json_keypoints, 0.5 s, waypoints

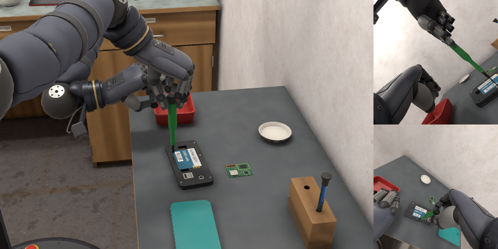R 426 -105 1026, -1 0 -100, 99 17 -1, 3, tips 15 35 125, 15 61 125, 7 45 62, -10 43 56, -22 42 51. L 408 9 963, 78 31 -54, -55 -5 -83, 0, tips 21 -44 80, 18 -46 124, 6 -43 74, -10 -40 66, -22 -39 59. Base. Camera 509 -868 1489, -6 83 -56, 100 7 -1
{"right": {"points": [427.6, -105.6, 1145.5, 415.1, -106.9, 1025.7, 437.4, -103.1, 1025.4], "thumb": [15.3, 35.1, 124.6], "index": [15.5, 60.6, 125.3], "middle": [6.7, 44.8, 62.3], "ring": [-10.3, 43.3, 55.9], "little": [-22.3, 41.6, 50.6]}, "left": {"points": [313.6, -28.1, 1027.9, 402.2, 8.7, 955.2, 413.2, 9.7, 971.8], "thumb": [20.8, -44.3, 80.1], "index": [17.6, -46.5, 124.1], "middle": [6.1, -43.3, 74.5], "ring": [-9.9, -40.4, 66.3], "little": [-22.3, -39.0, 59.3]}, "base": [0.0, 0.0, 0.000]}

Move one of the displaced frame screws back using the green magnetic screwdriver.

{"right": {"points": [428.9, -109.6, 1146.2, 417.7, -110.8, 1026.3, 437.4, -107.3, 1026.1], "thumb": [16.6, 45.8, 121.4], "index": [17.2, 49.6, 121.7], "ring": [-10.6, 42.7, 55.8], "little": [-21.8, 41.6, 50.9]}, "left": {"points": [313.4, -28.4, 1028.0, 402.1, 8.3, 955.3, 413.1, 9.3, 972.0], "thumb": [20.8, -44.5, 80.1], "index": [17.4, -47.6, 124.9], "middle": [6.1, -43.3, 74.4], "ring": [-9.9, -40.4, 66.2]}, "base": [0.2, -0.1, 0.000]}
